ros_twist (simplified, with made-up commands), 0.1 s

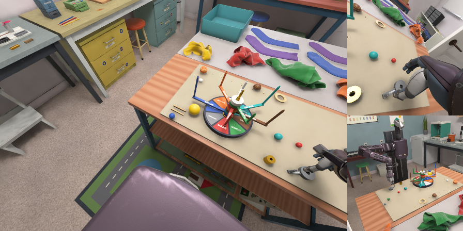R 444 -263 83, 1 5 -100, 93 -38 -1, 56, tips 13 5 104, 20 73 105, 5 73 105, -8 33 55, -18 32 50. Base. Camera 106 38 515, 43 32 -85, 59 -80 0

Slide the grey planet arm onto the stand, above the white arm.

twist: {linear: {x: -0.005, y: -0.078, z: -0.052}, angular: {x: -0.05, y: 0.03, z: 0.24}}
gripper: {position: 0.056}
thumb: {thumb_x: 0.000, thumb_y: 0.000, thumb_z: 0.000}
index: {index_x: 0.000, index_y: 0.000, index_z: 0.000}
middle: {middle_x: 0.000, middle_y: 0.000, middle_z: 0.000}
ring: {ring_x: 0.000, ring_y: 0.000, ring_z: 0.000}
little: {little_x: 0.000, little_y: 0.000, little_z: 0.000}
cmd_vel: {linear: {x: 0.000, y: 0.000}, angular: {z: 0.00}}
